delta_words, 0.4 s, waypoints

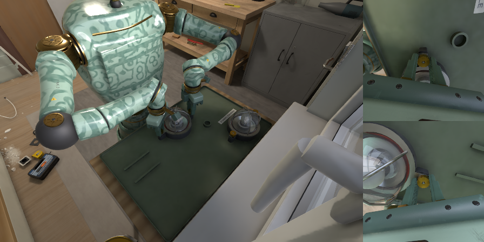R -88 590 469, 0 100 0, -29 0 -96, 24. L 46 590 590, 0 100 -1, 44 -1 -90, 25. Base. Camera 649, 0 75 66, 100 0 0

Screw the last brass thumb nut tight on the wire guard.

R up 1 tipaway 0 close 12 L left 1 up 1 away 1 tipaway 0 open 15 B500500500
